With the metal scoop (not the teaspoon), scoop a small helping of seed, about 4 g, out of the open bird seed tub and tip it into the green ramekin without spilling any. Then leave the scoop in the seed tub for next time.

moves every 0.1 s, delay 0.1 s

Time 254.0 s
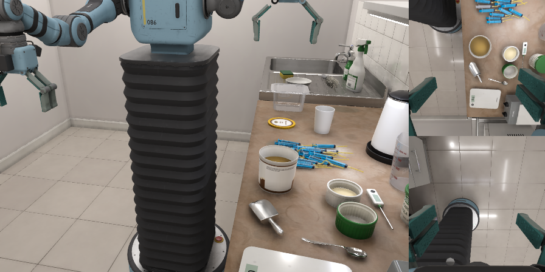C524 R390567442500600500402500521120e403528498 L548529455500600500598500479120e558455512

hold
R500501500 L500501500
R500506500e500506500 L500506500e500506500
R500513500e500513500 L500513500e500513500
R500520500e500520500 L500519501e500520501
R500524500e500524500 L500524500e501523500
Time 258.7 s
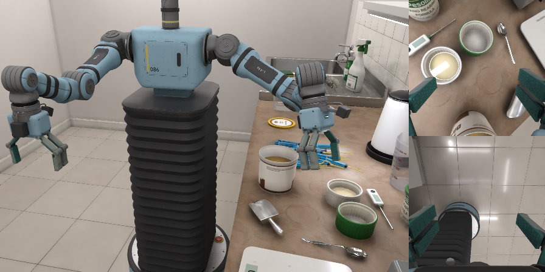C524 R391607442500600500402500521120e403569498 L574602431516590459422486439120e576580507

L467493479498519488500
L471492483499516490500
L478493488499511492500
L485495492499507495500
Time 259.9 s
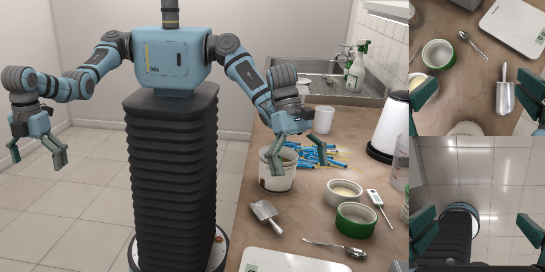C524 R391607443500600500402500521120e403568498 L557600420518587453406502466112e556588493

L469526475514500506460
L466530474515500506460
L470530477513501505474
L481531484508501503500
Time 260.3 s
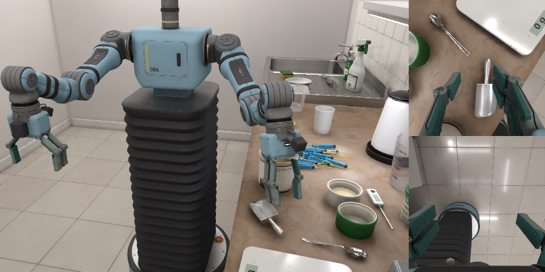C524 R390607442500600500402500521120e403569498 L544613409509596475406501467039e536579479

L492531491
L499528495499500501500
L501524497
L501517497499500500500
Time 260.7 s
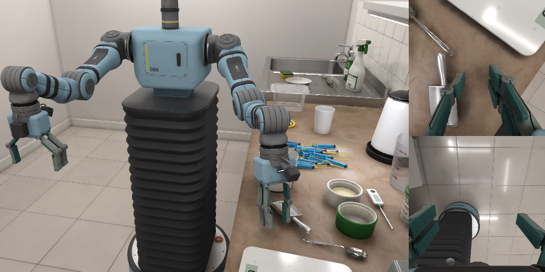C524 R391607442500600500402500521120e403569498 L542623406508597478406500467039e533577478

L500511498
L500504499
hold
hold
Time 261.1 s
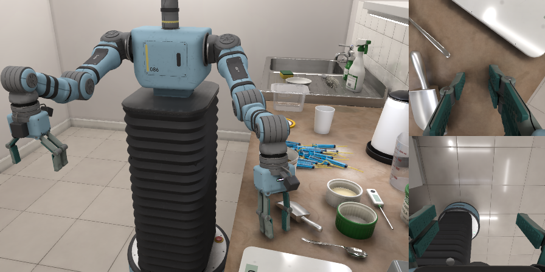C524 R390607442500600500402500521120e403568498 L542627405508597477406500467039e533577478

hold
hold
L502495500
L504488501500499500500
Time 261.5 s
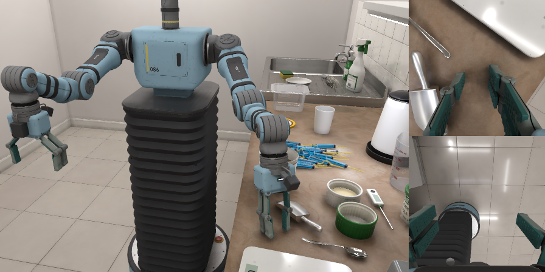C524 R391607442500600500402500521120e403568498 L542627406508597477406500467039e533578478

L509478503500498500500
L516472505499498500500
L525474507499496499500
L533478509499495499500
